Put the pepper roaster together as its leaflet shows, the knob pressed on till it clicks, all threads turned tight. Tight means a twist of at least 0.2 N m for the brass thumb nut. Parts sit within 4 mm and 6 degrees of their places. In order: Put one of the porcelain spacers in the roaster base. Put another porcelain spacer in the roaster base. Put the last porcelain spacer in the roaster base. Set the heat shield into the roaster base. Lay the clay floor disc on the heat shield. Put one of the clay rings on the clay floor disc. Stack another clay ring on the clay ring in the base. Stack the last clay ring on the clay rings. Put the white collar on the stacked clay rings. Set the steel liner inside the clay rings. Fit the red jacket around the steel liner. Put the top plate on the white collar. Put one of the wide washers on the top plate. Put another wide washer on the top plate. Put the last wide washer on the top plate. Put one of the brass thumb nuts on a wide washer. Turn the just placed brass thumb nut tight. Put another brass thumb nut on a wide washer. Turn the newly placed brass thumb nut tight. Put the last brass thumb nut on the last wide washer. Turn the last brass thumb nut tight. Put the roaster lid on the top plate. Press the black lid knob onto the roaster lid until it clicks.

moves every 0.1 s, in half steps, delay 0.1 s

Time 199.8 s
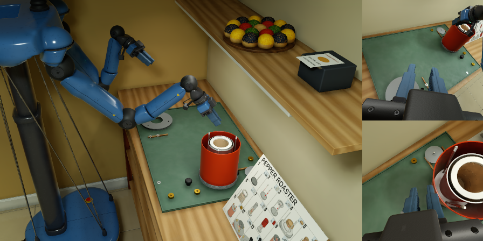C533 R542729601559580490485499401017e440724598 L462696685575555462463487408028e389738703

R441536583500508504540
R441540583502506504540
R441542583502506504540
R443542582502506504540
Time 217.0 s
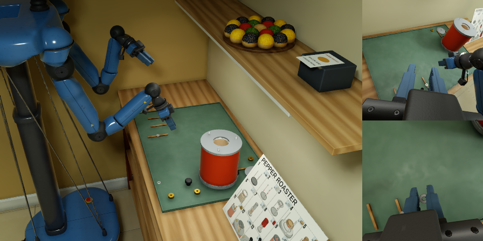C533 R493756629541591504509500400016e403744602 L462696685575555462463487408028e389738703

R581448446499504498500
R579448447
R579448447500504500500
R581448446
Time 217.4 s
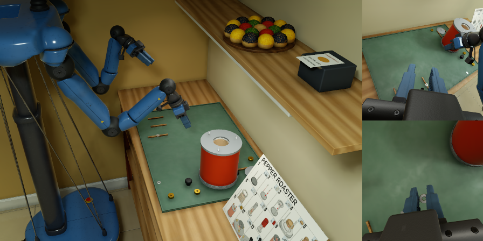C533 R511745617541591502507500400016e420737602 L462696685575555462463487408028e389738703

R579450447498502501500
R579450447497504499500
R580450445499504498500
R580454443
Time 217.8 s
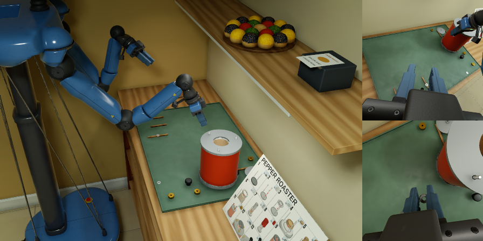C533 R530734605540591501504499400016e437726599 L462696685575555462463487408028e389738703

R581458442501504497500
R584466438
R583478437500502500500
R579490432500504500500
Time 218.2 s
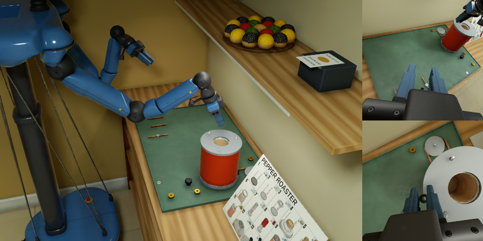C533 R548726591541591500502499400016e451711593 L462696685575554462463487408028e389738703

R572500431
R555510441
R536516458
R516512477
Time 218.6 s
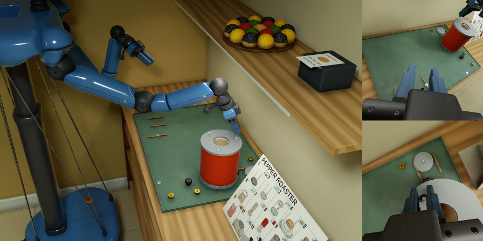C533 R562726577540592500500500400016e461694585 L462696685575555462463487408028e389738703

hold
R499500503500502500500
hold
hold
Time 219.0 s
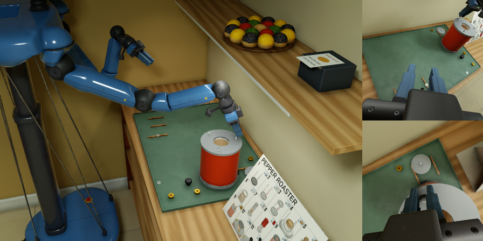C533 R563727576541591499500500400016e462691584 L462696685575555462463487408028e389738703

R500502500
R500506500
R499508503
R498508505
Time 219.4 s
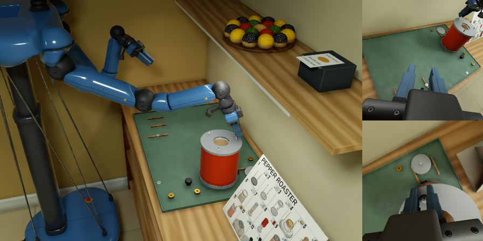C533 R563728576541591500500500400016e462691584 L462696685575555462463487408028e389738703

R500508504
R501508502
R500508500
R499512498
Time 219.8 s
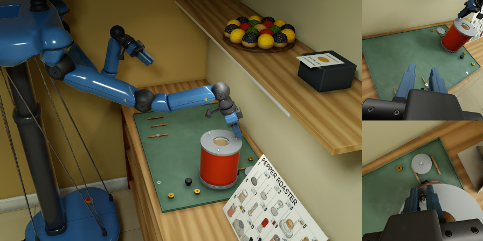C533 R563730576541591499500499400016e461692584 L462696686575554462463487408028e389738703

R499516498
R500522500
R500522500501500502500
R502502499
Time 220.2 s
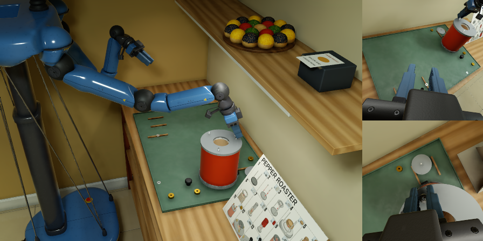C533 R563730576542591499500499400017e461692584 L461696686575554462463487408028e389738703

R504496498
hold
hold
hold
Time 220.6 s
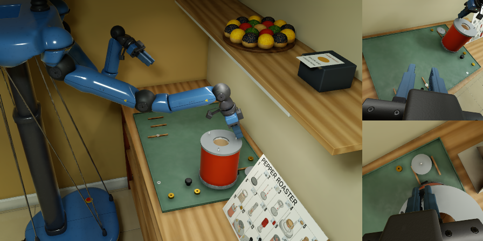C533 R564731576541591500500500400009e461692584 L462696685575555462463487408028e389738703

hold
hold
hold
R498500501500500500516
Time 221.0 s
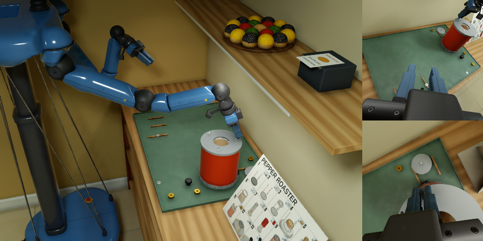C533 R563730576541591500500500400009e461692584 L462696685575555462463487408028e389738703

hold
hold
hold
hold
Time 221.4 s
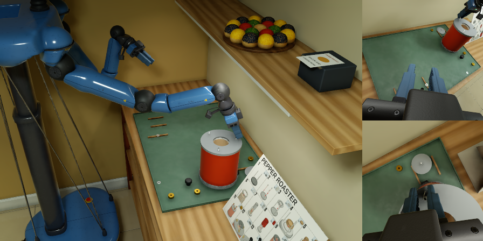C533 R563730576541591500500500400025e461693584 L462696685575555462463487408028e389738703

hold
R500500500500504500500
R503500497500516500500
R505498496499528498500
R505498496499534498500
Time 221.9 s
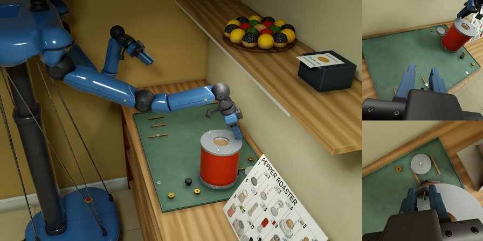C533 R564730576541591498494500400025e461692585 L462696685575555462463487408028e389738703

R505498496501534497500
R506498495501530497500
R505500496499526498500
R501500497500518500500
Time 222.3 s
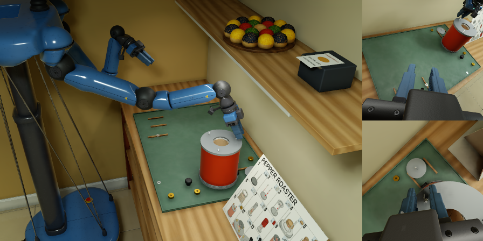C533 R565730575540591488470500405025e462690587 L462696686575555462463487408028e389738703

R501498497500510500500
hold
hold
R498500501500500500474
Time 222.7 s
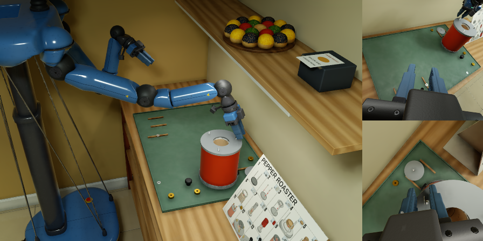C533 R565730575539591484461500408025e463688588 L462696685575555462463487408028e389738703

hold
hold
hold
hold
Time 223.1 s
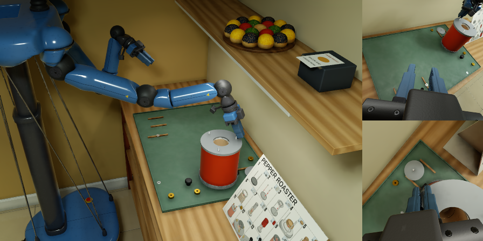C533 R565730575539591484461500408002e463689588 L462696685575555462463487408028e389738703

hold
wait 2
R500496500
R501492502
R502488504
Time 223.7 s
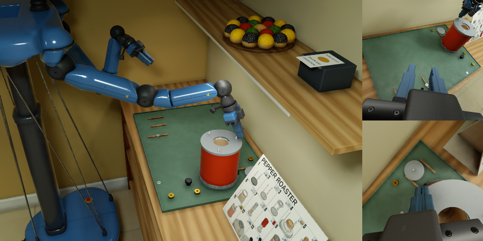C533 R565730575539591484461500408001e463688588 L462696685575555462463487408028e389738703

R499488507498500501500
R489492509491498504500
R478496514484494507500
R470500520477492512500
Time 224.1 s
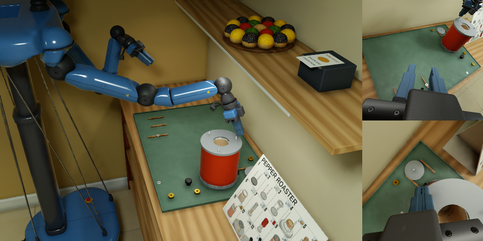C533 R565728576538591481462497408001e463688589 L462696685575555462463487408028e389738703

R465500524472490515500
R463504525470490516500
R462508523472490515500
R469508518478492510500
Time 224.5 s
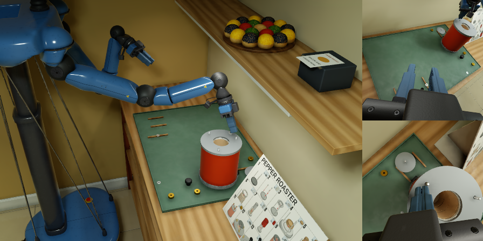C533 R557728581531589466470475408001e461693597 L462696685575555462463487408028e389738703

R477508512485496507500
R485506507494498505500
R493504503
R496504502500500500500
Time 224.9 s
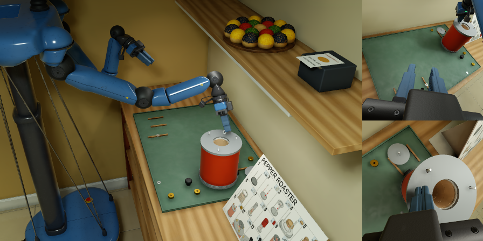C533 R552730584527586457476463410001e459698601 L462696686575555462463487408028e389738703

hold
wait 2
R500500500500500500514
hold
hold
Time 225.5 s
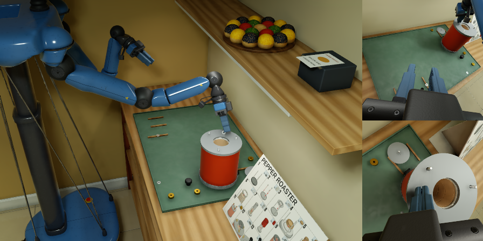C533 R552731584527586457476463411001e458699601 L462696685575555462463487408028e389738703

hold
hold
hold
R499496498
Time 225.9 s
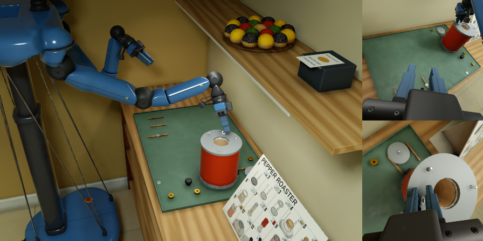C533 R552731584527586457476463411014e458699601 L462696685575555462463487408028e389738703

R499490498
R500484500
R498480501
R498480501504498500521
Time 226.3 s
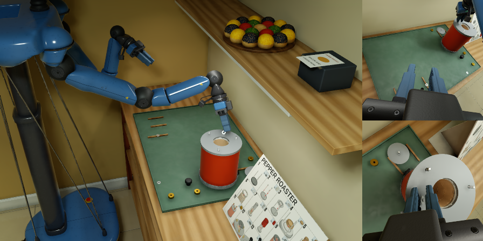C533 R552729584527586457476463411014e459698601 L462696685575555462463487408028e389738703

R496484502514496502500
R495486502521496504500
R495486504524494505500
R495486502527494506500
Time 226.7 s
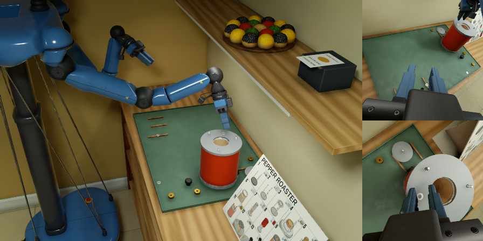C533 R551725585527590465478471407030e459697599 L462696686575555462463487408028e389738703

R493490503527494506500
R494494505524494505500
R495496504524494505500
R496496502519494504500
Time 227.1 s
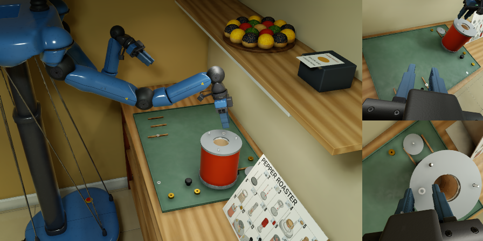C533 R550723586524596485484489402035e461695594 L462696685575555462463487408028e389738703

R496498502514496502500
R496498502509498500500
hold
hold
